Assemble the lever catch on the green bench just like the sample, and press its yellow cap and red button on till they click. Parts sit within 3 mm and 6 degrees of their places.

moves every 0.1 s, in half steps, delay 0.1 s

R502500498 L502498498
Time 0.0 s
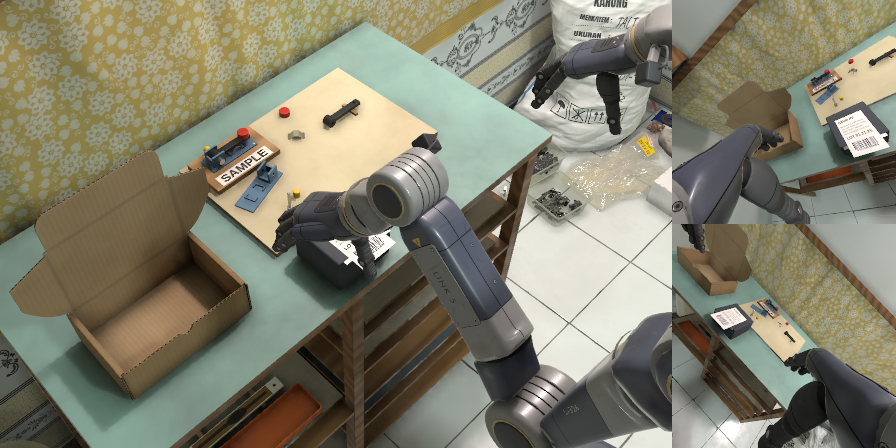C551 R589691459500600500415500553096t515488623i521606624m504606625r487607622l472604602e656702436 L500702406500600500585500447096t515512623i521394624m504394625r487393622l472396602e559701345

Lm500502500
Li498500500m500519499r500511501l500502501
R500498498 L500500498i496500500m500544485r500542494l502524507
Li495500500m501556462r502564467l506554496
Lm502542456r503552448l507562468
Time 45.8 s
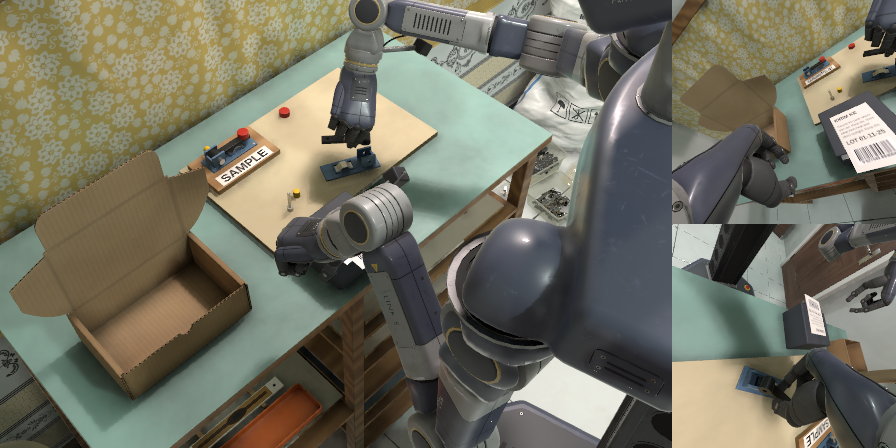C551 R507745502473595515504517402003t515532625i516557626m506544564r490542558l478541552e589694502 L493727416500600500585500447011t515471624i516435626m506457574r490460566l479461560e539732354

R502500486502472500500
R502500486502474500500
R502502490502480500500
R502500494502488500500
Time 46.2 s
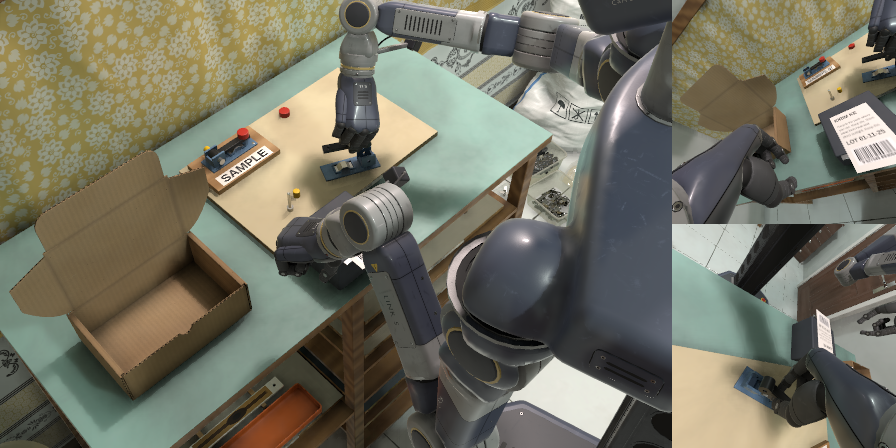C551 R507745499470595510525518405003t515532625i516557626m506544564r490542558l478541552e586692502 L493727416500600500585500447011t515471624i516435626m506457574r490460566l479461560e539732354

R502498496
hold
R502500498
hold
hold
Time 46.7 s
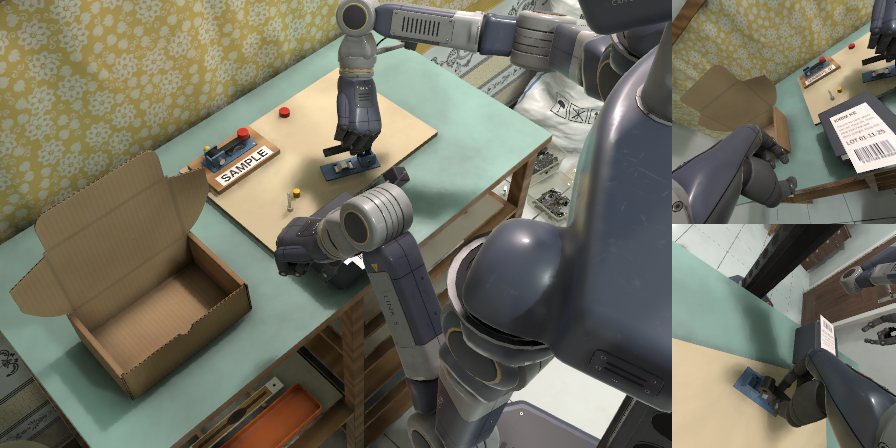C551 R507745498469595509530519407003t515532625i516557626m506544564r490542558l478541552e585692502 L493727416500600500585500447011t515471624i516435626m506457574r490460566l479461560e539732354

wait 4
R502510498500498504500
R502520498498498506500
R502520498
R502512498500500502500
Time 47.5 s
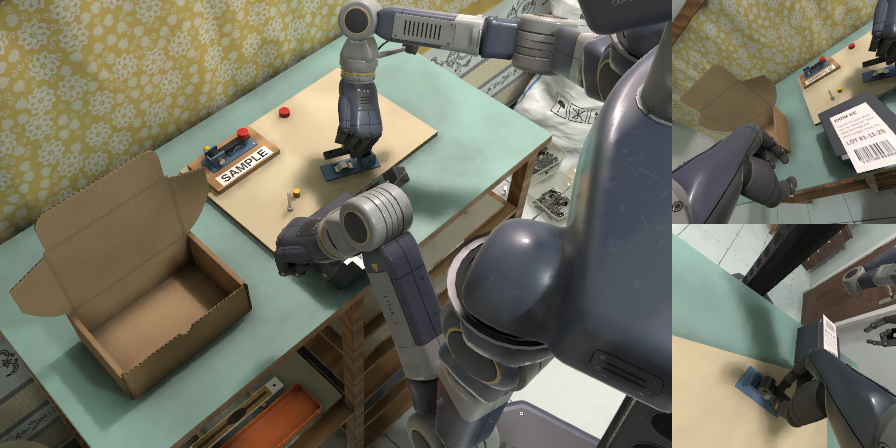C551 R507748498467594508531519407003t515532625i516557626m506544564r490542558l478541552e586694501 L493727416500600500585500447011t515471624i516435626m506457574r490460566l479461560e539732354

R502506494
R502502492498500500500
R502502498488500496500
R500506504478500491500
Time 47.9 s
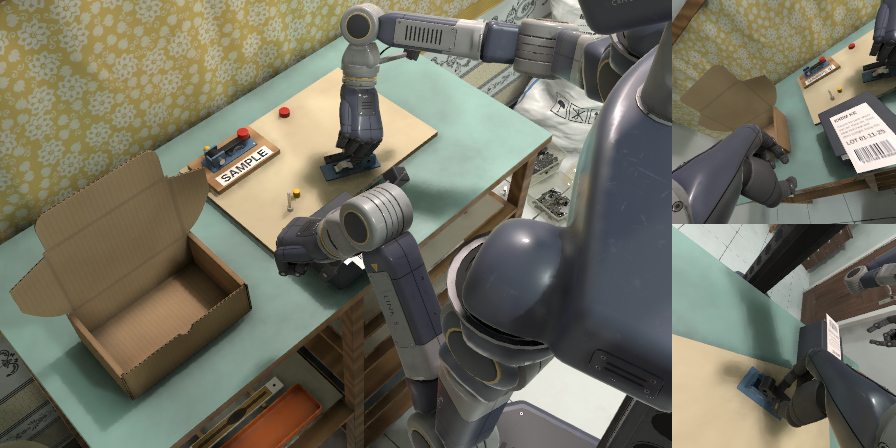C551 R508750498467594507531518407003t515532625i516557626m506544564r490542558l478541552e586695501 L493727416500600500585500447011t515471624i516435626m506457574r490460566l479461560e539732354

R498510506476500491500
R498510502480500493500
R500510500
R502508498
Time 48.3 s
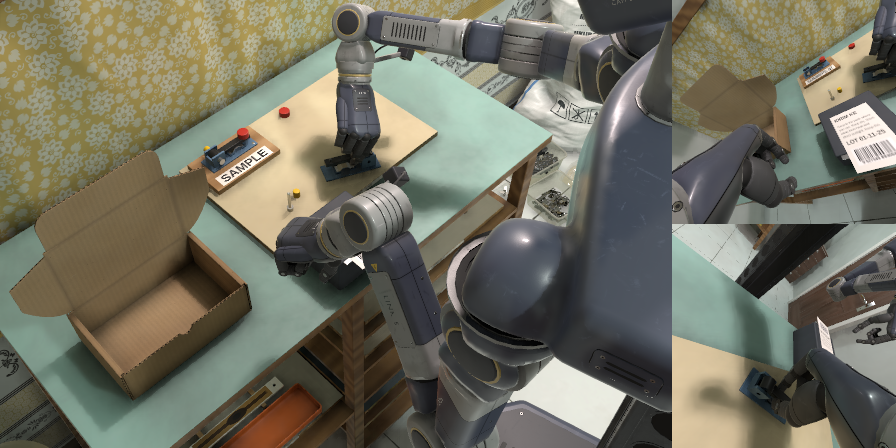C551 R508752498472596492531501405003t515532625i516557626m506544564r490542558l478541552e579694499 L493727416500600500585500447011t515471624i516435626m506457574r490460566l479461560e539732354

R502510498
R502510500
hold
hold
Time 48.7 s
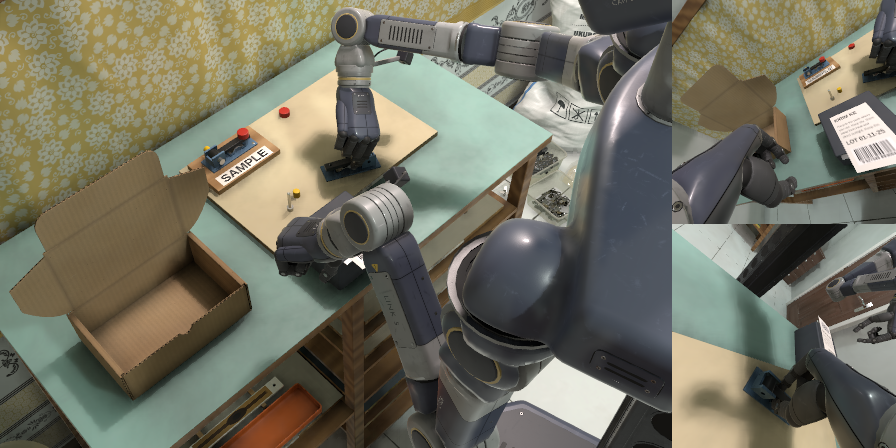C551 R508755499472596491531500405003t515532625i516557626m506544564r490542558l478541552e578694499 L493727416500600500585500447011t515471624i516435626m506457574r490460566l479461560e539732354

hold
R500500498500500500500t501505499i501495499
Rt501500500i500499500
Rt500498500i500501500
Rt500497500i500503500
Rt500496500i500504500
Rt500493500i499510499m500500502r500500502l500500502
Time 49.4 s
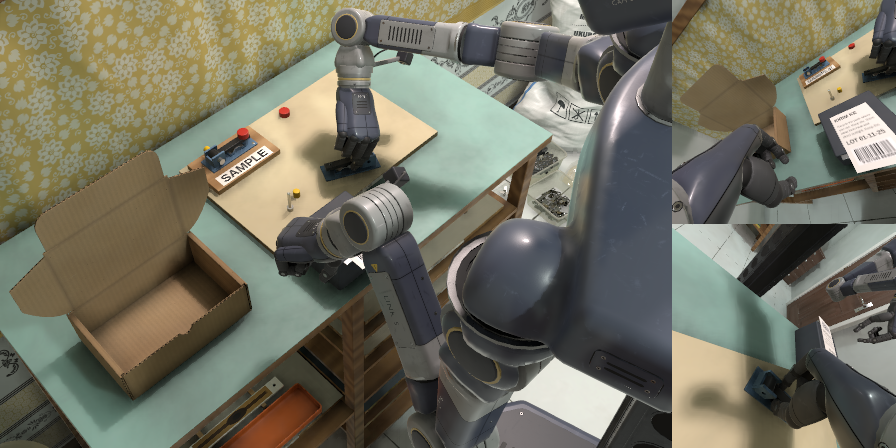C551 R508755499473596491531500405007t515530625i516559626m506544564r490542558l478541552e578694499 L493727416500600500585500447011t515471624i516435626m506457574r490460566l479461560e539732354

Rt500497500i499508499m500500504r500498503l500500503
Rt500500499i499505499r500499506l501498505
Rm500497505
Rm500498504r500500504
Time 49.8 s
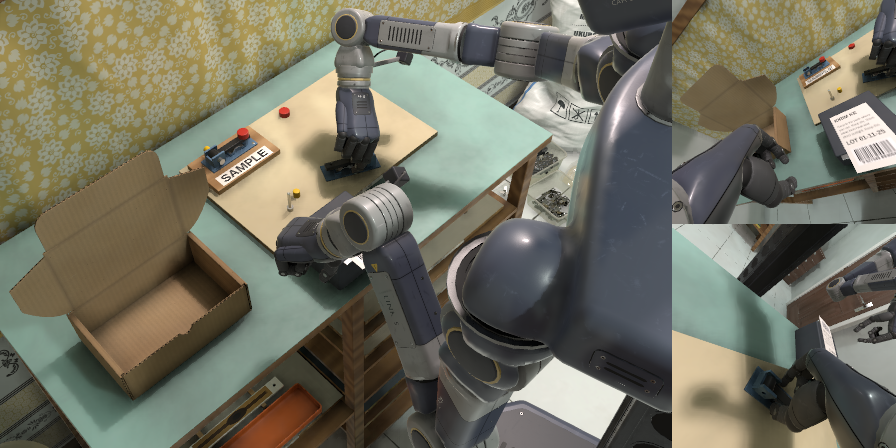C551 R508755499473596491531500405014t515526624i515567625m506544568r490540562l478540556e578694499 L493727416500600500585500447011t515471624i516435626m506457574r490460566l479461560e539732354

Rm500499504l500500502
Rr500500502l500500502
Ri500499500
Rm500501502
hold
R502496498
R502492498
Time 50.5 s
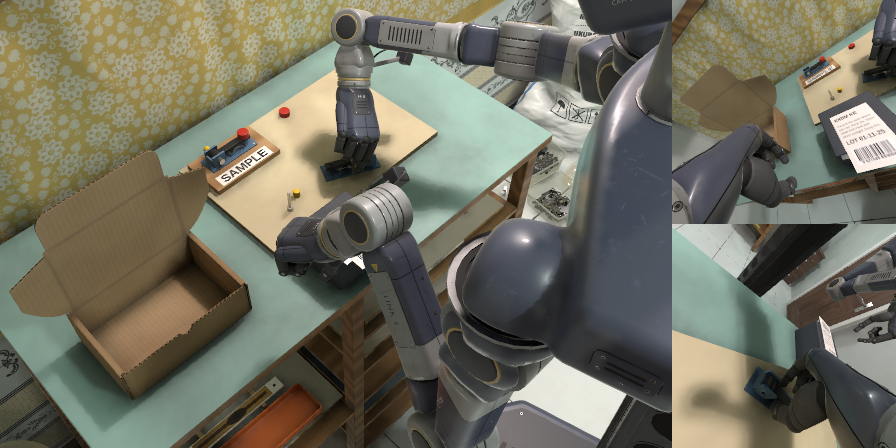C551 R508755499473596491531500405012t515527624i515567625m507543573r490540566l479539559e578694499 L493727416500600500585500447011t515471624i516435626m506457574r490460566l479461560e539732354

R500484498500502500500e500488506
R498472496500504498500
R494466492502512492500
R486468488504526486500
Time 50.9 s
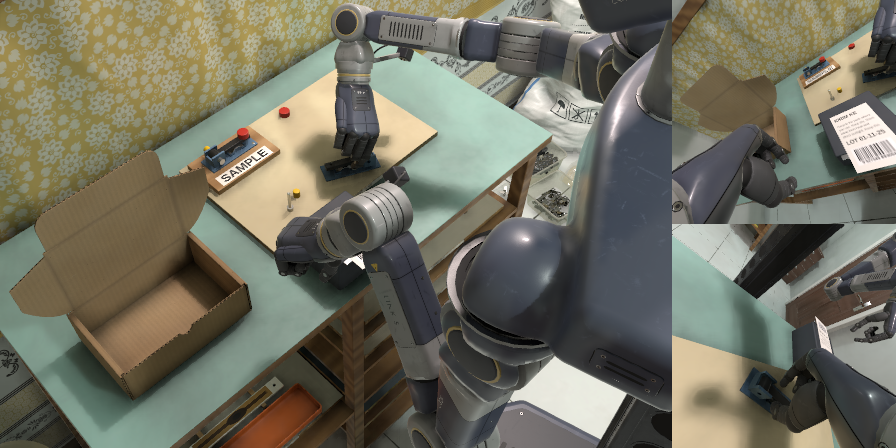C551 R507751498473596491530500405012t515527624i515566625m507543574r490540566l479539559e579693500 L493727416500600500585500447011t515471624i516435626m506457574r490460566l479461560e539731354

R478474485503538480500
R471482481501548472500
R469492481501554468500
R467496481499556468500
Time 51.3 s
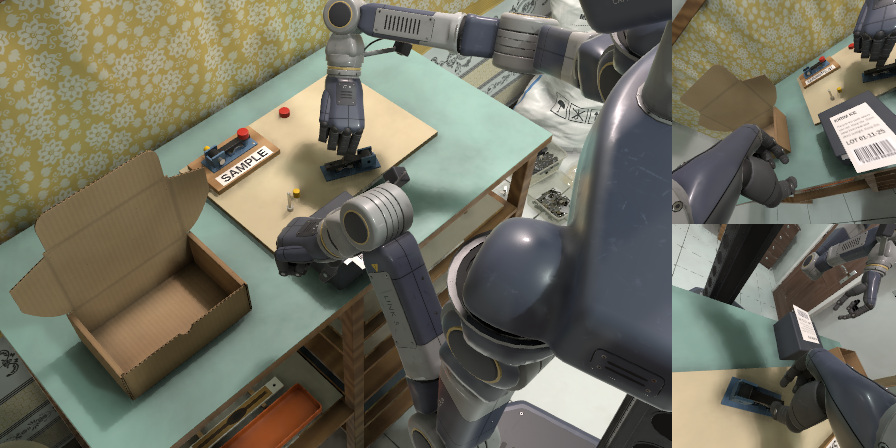C551 R503746496488599499503499400012t515527624i515566625m507543574r490540566l479539559e576691500 L493727416500600500585500447011t515471624i516435626m506457574r490460566l479461560e539731354

R469498481493556470500e472490493
R468500483491556472500
R470500485487558472500
R470500485483556474500
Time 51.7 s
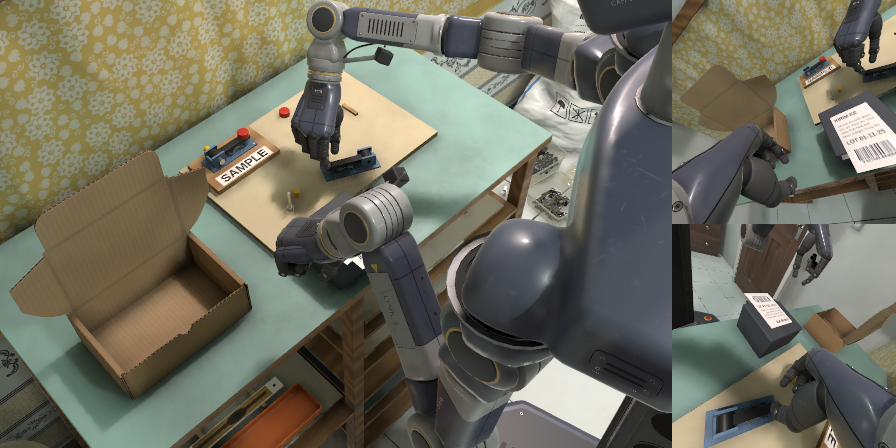C551 R497746492511599495461500408012t515527624i515566625m507543574r490540566l479539559e570690498 L493727416500600500585500447011t515471624i516435626m506457574r490460566l479461560e539732354

R470504485481556475500
R470504487481556477500
R474504487477556479500
R474506487474556483500
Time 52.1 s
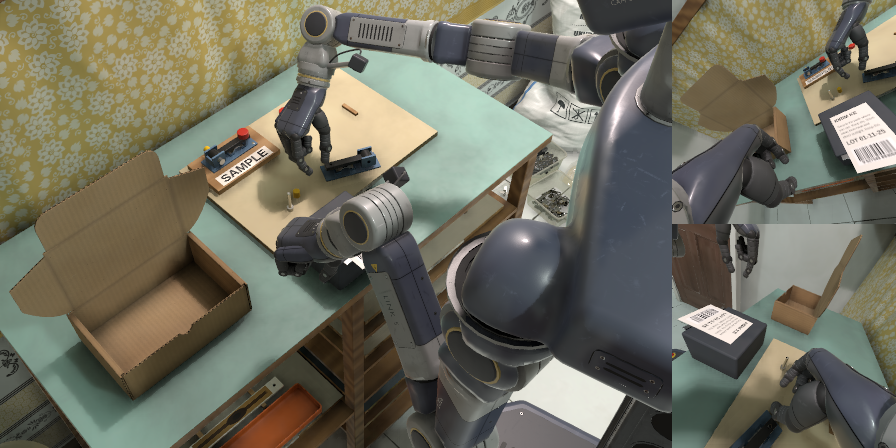C551 R490747489524593473426500433012t515527624i515566625m507543574r490540566l479539559e566691495 L493727416500600500585500447011t515471624i516435626m506457574r490460566l479461560e539732354

R476508487472556485500e516522494
R476510487470556489500e526528495
R478512487472554493500e536538491
R480512487472550495500e536542487
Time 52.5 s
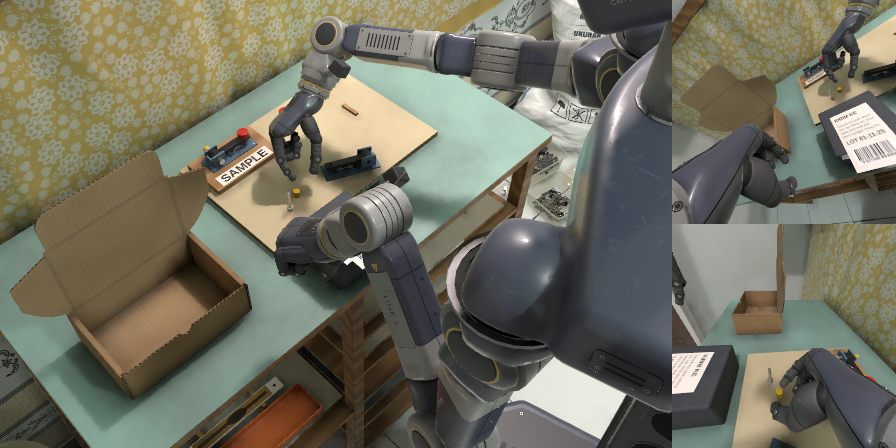C551 R484748485517581445405500470012t515527624i515566625m507543574r490540566l479539559e569696493 L493727416500600500585500447011t515471624i516435626m506457574r490460566l479461560e539732354

R486510490476540497500e532536487
R492508492484528500500e524526489
R494504494492516502500
hold
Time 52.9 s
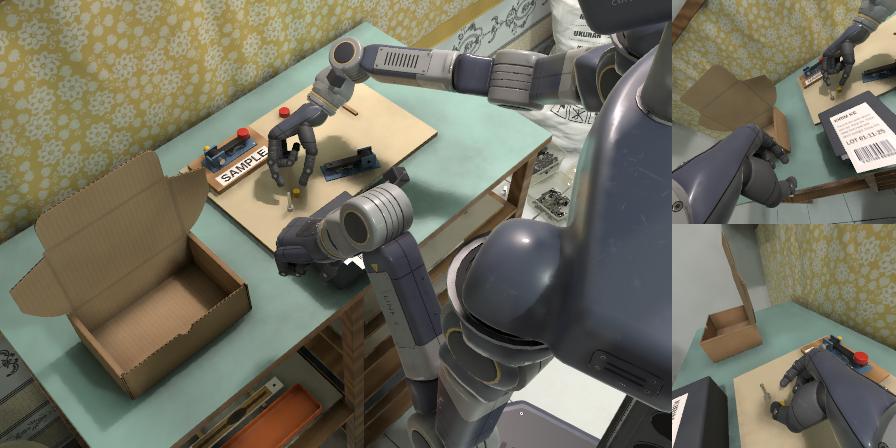C551 R480750483500570429400500501012t515527624i515566625m507543574r490540566l479539559e576704491 L493727416500600500585500447011t515471624i516435626m506457574r490460566l479461560e539732354

R502498496500502500500
R502498498
hold
hold
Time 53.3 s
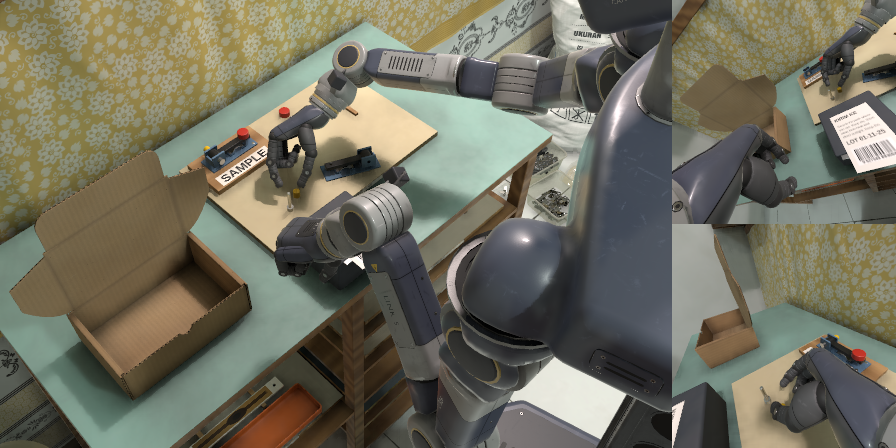C551 R480751482497569428400500504012t515527624i515566625m507543574r490540566l479539559e578705490 L493727416500600500585500447011t515471624i516435626m506457574r490460566l479461560e539731354

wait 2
R500506486t500501500i500498500
R501512474t501510498i502489497m500501499r500500499l500500499
R501516468502498498500t500502500i500497499m500501501r501500500l501500500
R499514472t501511498i502489497m500500499r500500498l501500499
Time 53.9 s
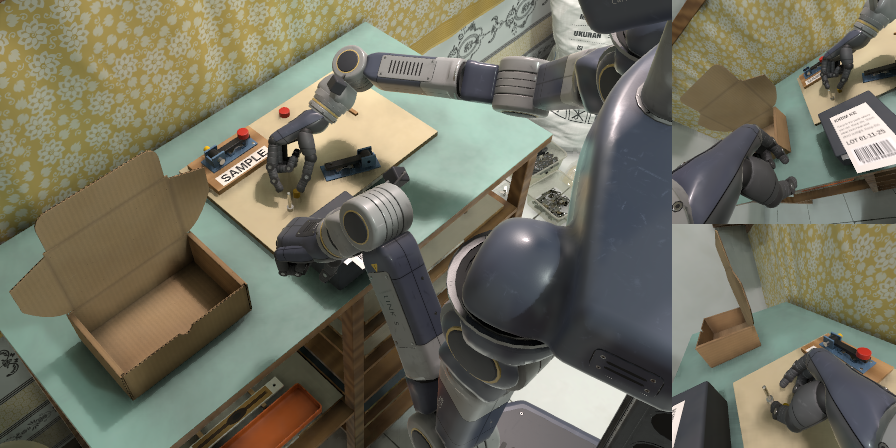C551 R479752480497569428400500504009t515529624i516563625m507543573r490540566l478539559e578706489 L493727416500600500585500447011t515471624i516435626m506457574r490460566l479461560e539731354

R499512476t499497502i499504502m500500501r500500501l500500501
R501508482t500504499i500497499m500500499r500500499l500500499
Rt499494501i498506502m500500501r500500501l500500501
R502500496i499504501
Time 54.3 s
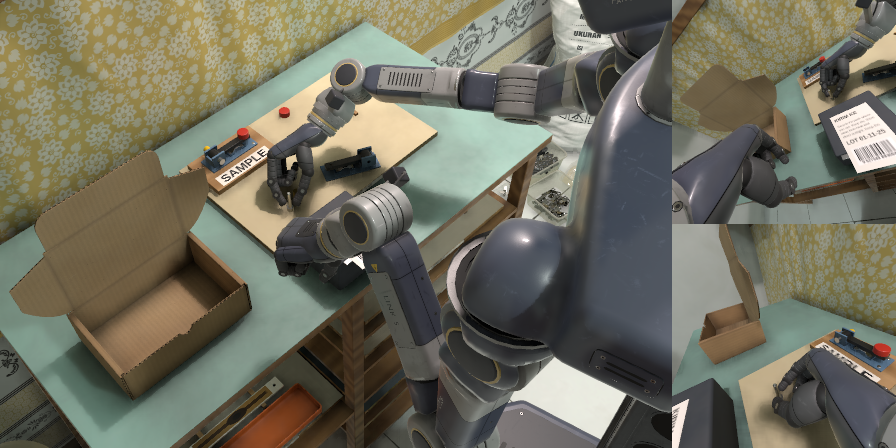C551 R479755475498570428400501503003t516533624i516560624m507543573r490540565l479539559e578708488 L493727416500600500585500447011t515471624i516435626m506457574r490460566l479461560e539731354

hold
Rt500498501
Rt500504500i500496500
Rt500505500
Rt500505500i501495500
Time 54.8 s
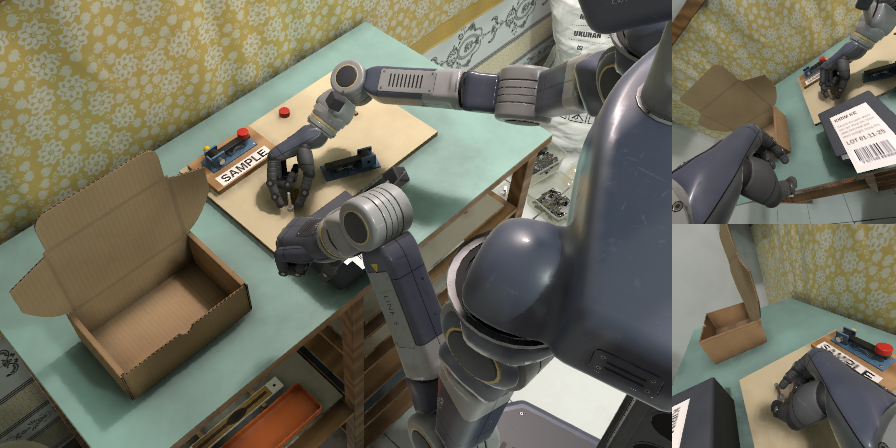C551 R479755475498570428400500503008t515530624i515563625m507543574r490540566l479539560e578708488 L493727416500600500585500447011t515471624i516435626m506457574r490460566l479461560e539731354

Rt500504500i501495500
Rt500504500i501495500
Rt500504500i500495500
Rt500504500i500495500
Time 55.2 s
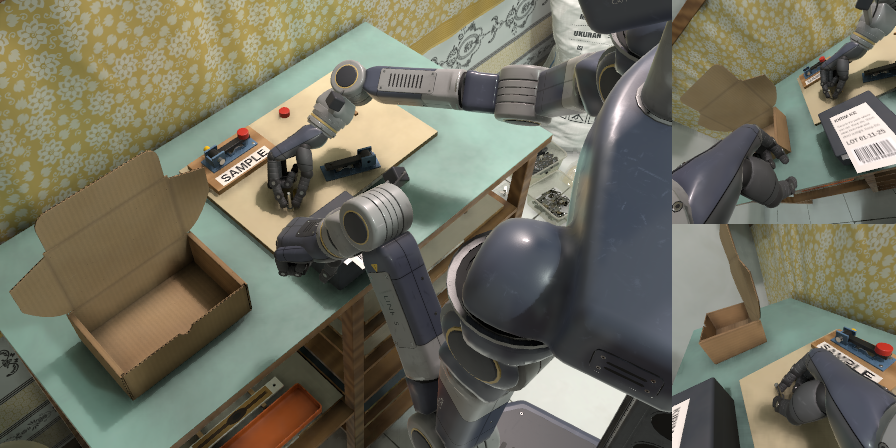C551 R479755475498570428400500503000t515536624i516556626m507543574r490540566l479539560e578708488 L493727416500600500585500447011t515471624i516435626m506457574r490460566l479461560e539731354

Rt500502499i500497499
Rt500505498i501494497m500500497r500500498l500500498
Rr500500497
Rt501509498i502493498m500500497l501500497
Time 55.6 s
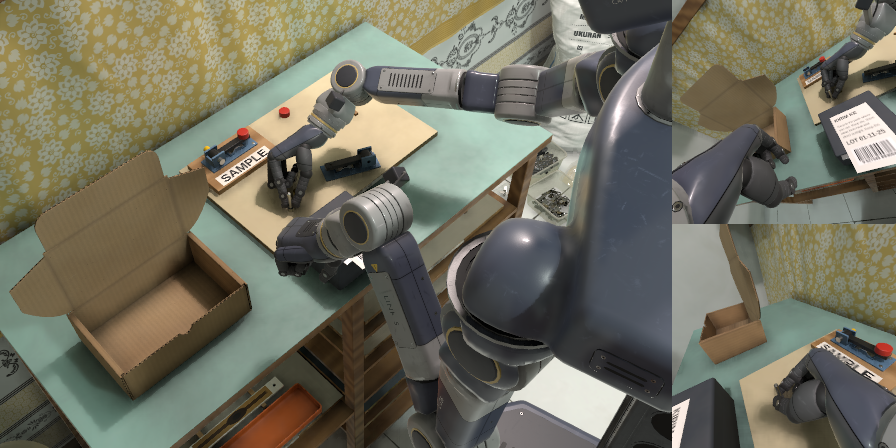C551 R479755475498570428400500503000t515536624i516554626m507543574r490540566l479539559e578708488 L493727416500600500585500447011t515471624i516435626m506457574r490460566l479461560e539731354

Ri501492498m500500497r500500497
Rm500500497r500500497l501501498
Rm500500497l500500498
R502496498
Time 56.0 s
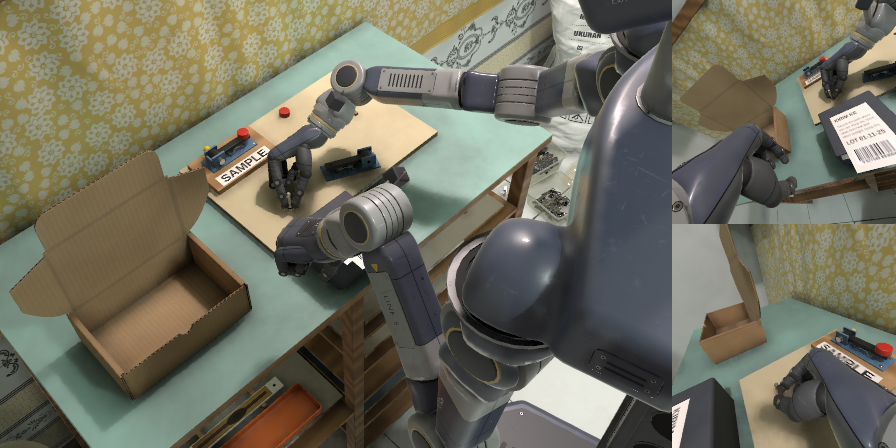C551 R479755475498570428400500503000t515538624i516554626m507544569r490540562l479539556e578708488 L493727416500600500585500447011t515471624i516435626m506457574r490460566l479461560e539731354

R502492498m500501498r500501498l500501498
R502480500502500500500
R506470504508498500500 L502498500
R516462514522496501500 L504496512502504498500
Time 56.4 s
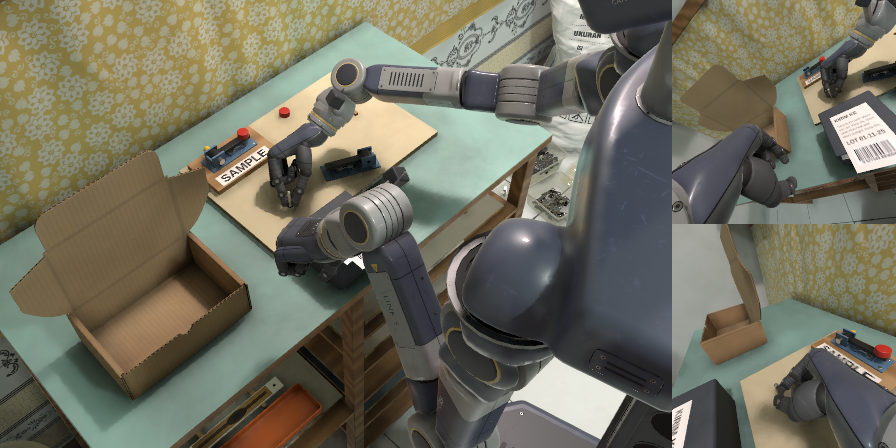C551 R479753475498570429400500503000t515538625i516554626m507544567r490541559l479540554e579708488 L493727416500600500585500447011t515471624i516435626m506457574r490460566l479461560e539731354

R527460527538492499500 L505492526506508496500
R537468537552490499500e537468539 L509488548512512492500
R543480543562488500500e543468537 L512488570516518488500
R547488545566486502500e545474529 L512494586516522486500
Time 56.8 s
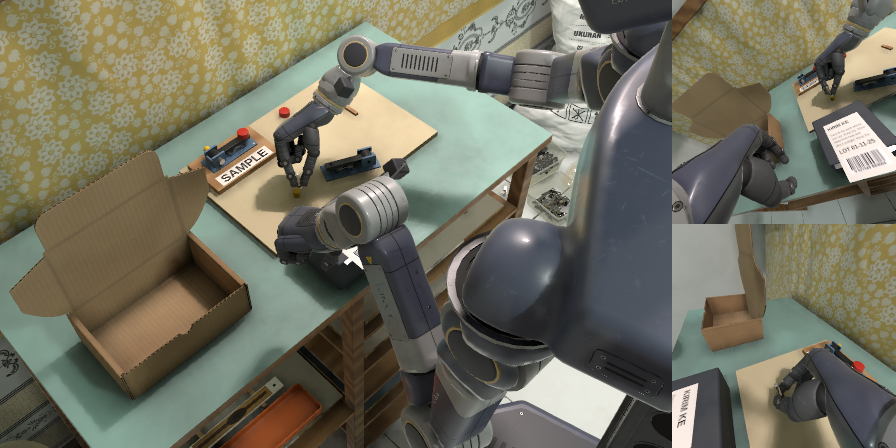C551 R485747481501587450400500498000t515538625i516554626m507545567r490541559l479541554e586704494 L494726423504600504581500442011t515471624i516435626m506457574r490460566l479461560e536731357

R547492543568484504500e549480523 L511502592518524485500
R549498543568486506500e554486516 L513510594520526483500
R549502543566486508500 L515516596519526483500
R549504543566486510500 L513520596519524483500
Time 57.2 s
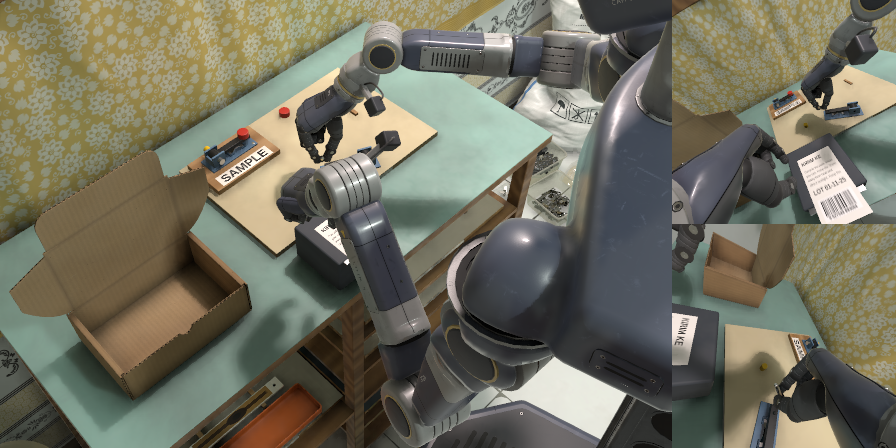C551 R495746494501600500401500488000t515538625i516554626m507545567r490541559l479541554e598699500 L497726444517597515569499428011t515471624i516435626m506457574r490460566l479461560e530729365

R547508543564486510500 L513524596517524480500
R541512539558488510500 L513528594517524478500
R537514533550490509500 L511532594517524478500
R531514527542492509500 L511538590515524480500
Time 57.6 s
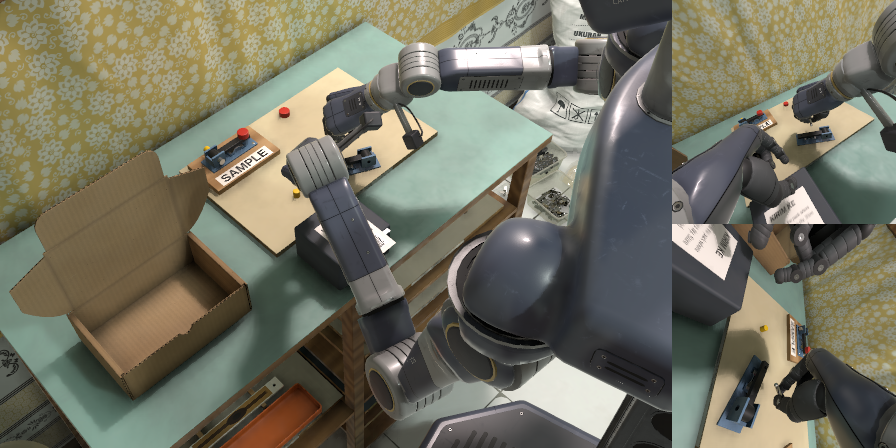C551 R504747505490589545403501478000t515538625i516554626m507545567r490541559l479541554e612702497 L500731466535591521554499416011t515471624i516435626m506457574r490460566l479461560e525725373

R525514523534492509500 L512544588513522482500
R518510517524494507500 L510548580511518482500
R512506508516496504500 L508548568508516484500
R506502502 L507538548506512488500
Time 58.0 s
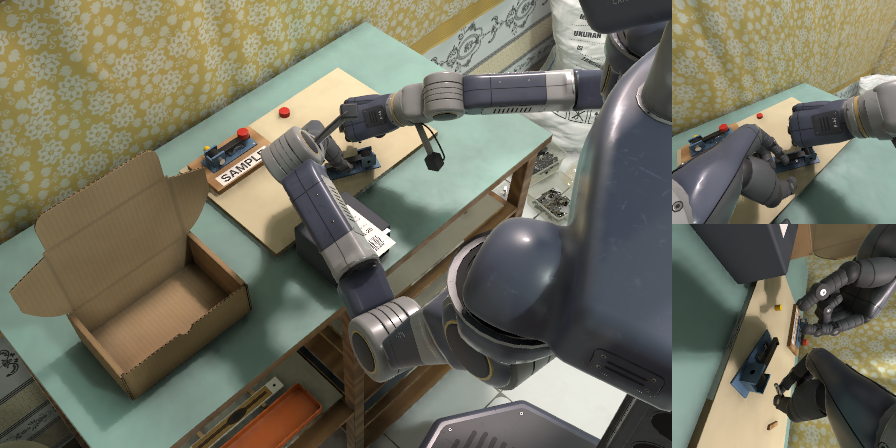C551 R510750512481574565404500472000t515538625i516554626m507545567r490541559l479541554e621708490 L503740486552583521539499408011t515471624i516435626m506457574r490460566l479461560e520719383

L503524528504508492500
L502510512
hold
hold
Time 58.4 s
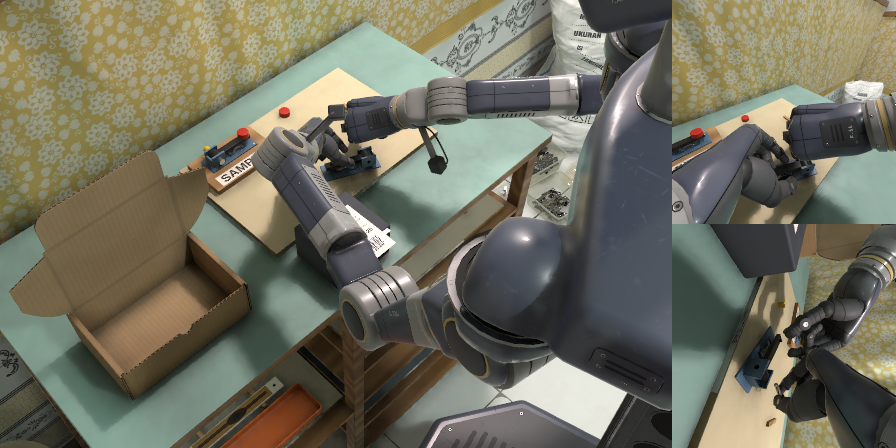C551 R510750512480571567404500471000t515538625i516554626m507545567r490541559l479541554e622708488 L504746494559579519532499405011t515471624i516435626m506457574r490460566l479461560e517713390

hold
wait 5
L500498496
hold
R500498496
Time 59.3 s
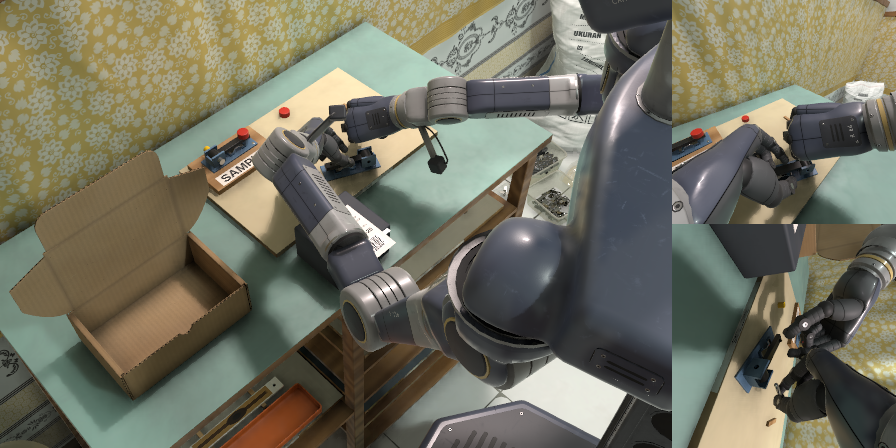C551 R510750512480572567404500472000t515538625i516554626m507545567r490541559l479541554e622708488 L504746493558579520532500405011t515471624i516435626m506457574r490460566l479461560e517713390

hold
hold
L500518496
L498536496
L498532496
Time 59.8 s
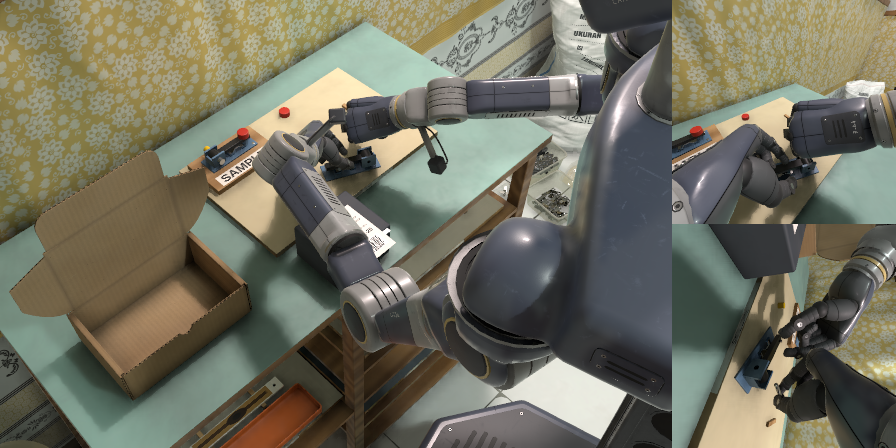C551 R510750512480572567404500472000t515538625i516554626m507545567r490541559l479541554e622708488 L504749493559579520532500405011t515471624i516435626m506457574r490460566l479461560e518714389

L500518498
L502514498i499500500
L502518496
L502520494
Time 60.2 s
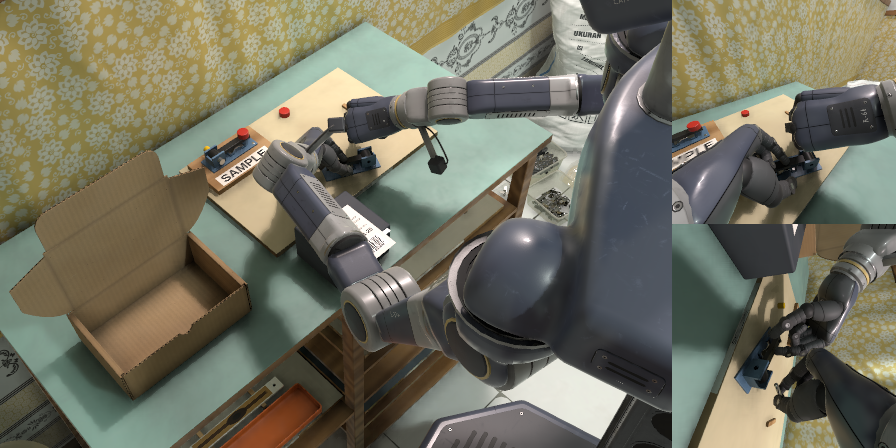C551 R510750512480572567404500472000t515538625i516554626m507545567r490541559l479541554e622708488 L503752494558578521533501405009t515471624i516438625m506457574r490460566l479461560e518713390

Li498497500
Li498496500
L504518492i497495501
R500500498 Li497494501
R500508498500498500500
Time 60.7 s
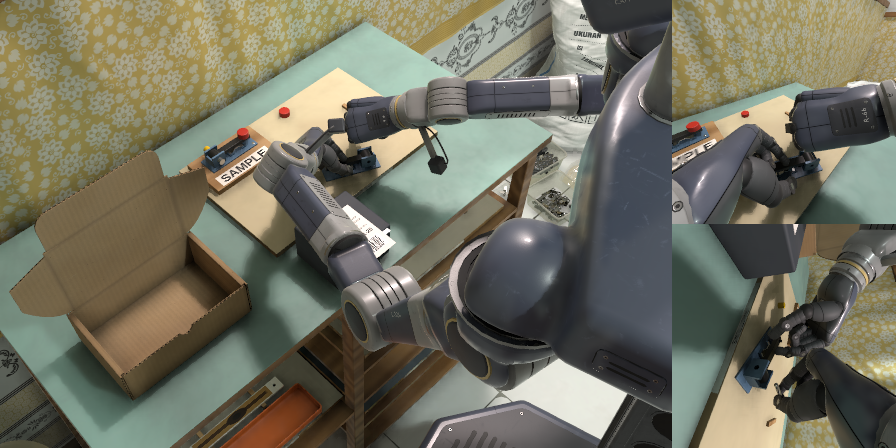C551 R510750512480572567404500472000t515538625i516554626m507545567r490541559l479541554e622708488 L503752494558578522533502405009t515471624i516438624m506456574r490460566l479461560e518713390

R498516496500494500500 Li497493501
R498520496500492500500 Li497493502
R498520496500492500500
R498514496 Li497492502
